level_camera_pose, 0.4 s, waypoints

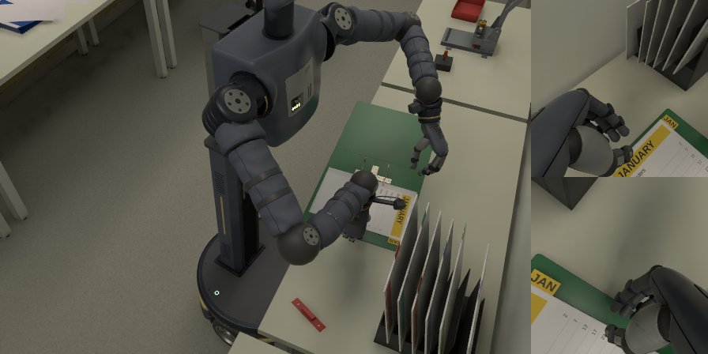R 281 1191 909, 25 79 56, -34 62 -71, 16, tips 15 32 124, 21 62 126, 4 63 125, -13 63 122, -27 65 109. L 435 1044 1005, -37 91 -16, -71 -17 69, 11, tips 15 -34 124, 21 -60 125, 4 -61 125, -12 -62 121, -27 -63 109. Base. Camera 1990, 0 73 68, 100 0 0
R570798477525579556466562429016t500500500i500500500m500500500r500500500l500500500 L609761501463591484429483569011t500500500i500500500m500500500r500500500l500500500 B500500500

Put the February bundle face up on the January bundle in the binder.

R552785461536584541430554452017 L611740473468592478424489565013t500501500
